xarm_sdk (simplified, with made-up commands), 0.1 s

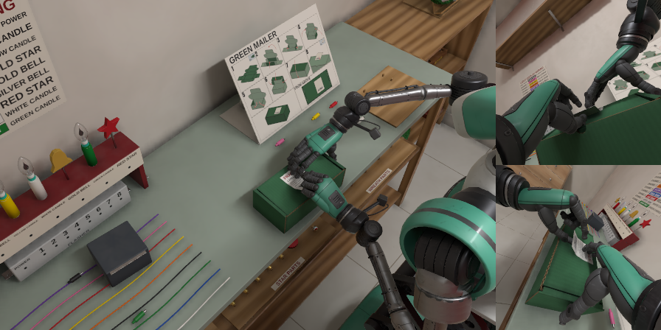R 485 33 70, 4 21 -98, 20 96 21, 96, tips 16 -28 114, 21 120 115, 4 123 115, -12 122 112, -28 117 92. L 458 110 106, 90 -7 -44, -44 -11 -89, 8, tips 15 -30 123, 15 -63 126, 7 -43 74, -10 -41 65, -21 -39 59. Base. Camera 9 809 1142, 45 -46 -76, -72 -69 0
right.set_servo_cartesian([485.5, 33.2, 69.8, 167.8, -0.5, 168.0])
right.set_gripper_position(850)
right.move_thumb(15.5, -27.9, 114.0)
right.move_index(21.0, 119.9, 115.4)
right.move_middle(4.0, 123.4, 115.0)
right.move_ring(-12.3, 122.4, 112.1)
right.move_little(-28.3, 117.5, 91.9)
left.set_servo_cartesian([458.5, 109.8, 106.3, -116.0, -7.3, -91.1])
left.set_gripper_position(73)
left.move_thumb(15.2, -29.8, 123.4)
left.move_index(15.2, -62.6, 125.8)
left.move_middle(6.6, -43.4, 74.0)
left.move_ring(-9.9, -41.1, 65.1)
left.move_little(-21.4, -38.7, 59.5)
base.move(0.0, 0.0, 0.0)

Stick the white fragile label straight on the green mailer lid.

right.set_servo_cartesian([484.4, 29.5, 54.2, 171.8, -1.6, 167.8])
right.move_thumb(15.9, -27.9, 114.1)
right.move_index(21.9, 116.1, 117.3)
right.move_middle(2.0, 100.9, 121.9)
right.move_ring(-12.3, 122.3, 112.2)
right.move_little(-28.4, 118.1, 91.9)
left.set_servo_cartesian([458.9, 109.6, 103.8, -116.2, -7.4, -91.2])
left.set_gripper_position(137)
left.move_thumb(14.3, -22.1, 125.3)
left.move_index(14.5, -62.7, 126.1)
left.move_middle(6.6, -43.4, 74.1)
left.move_ring(-9.9, -40.7, 65.6)
left.move_little(-20.8, -38.8, 58.8)
